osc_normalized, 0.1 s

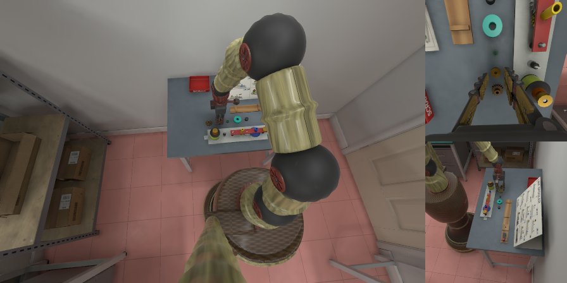R 500 134 49, 0 0 -100, -100 -5 0, 38. Camera 34 191 904, 36 -2 -93, -4 -100 0

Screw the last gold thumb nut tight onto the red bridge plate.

[0.000, 0.000, 0.000, 0.000, 0.000, 0.000, 0.43]
